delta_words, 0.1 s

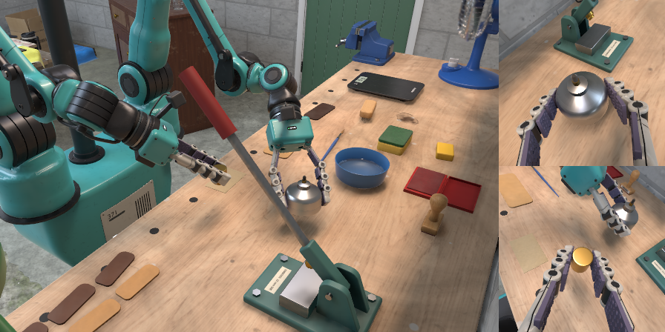R -61 449 686, 75 63 22, 28 0 -96, 28. L 102 482 642, 16 59 -79, -98 1 -19, 69. Camera 554, 0 54 84, 100 0 0

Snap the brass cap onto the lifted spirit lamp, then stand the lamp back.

R right 21 up 62 away 9 cw 1 tipright 1 close 28 L left 46 up 16 away 37 cw 8 close 10
